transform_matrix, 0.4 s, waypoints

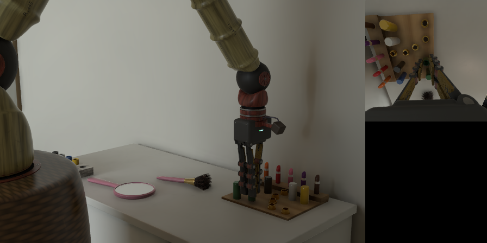R 658 -100 47, 0 -1 -100, -100 0 0, 18. Base. Camera -308 -874 477, 67 71 -21, 73 -69 -1
matrix: 0.002 -1.000 0.005 0.658 -1.000 -0.002 -0.009 -0.100 0.009 -0.005 -1.000 0.047; gripper: 0.018
base: 0.000 0.000 0.000

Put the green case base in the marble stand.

matrix: 0.010 -1.000 0.006 0.650 -1.000 -0.010 -0.008 -0.078 0.008 -0.006 -1.000 0.095; gripper: 0.008
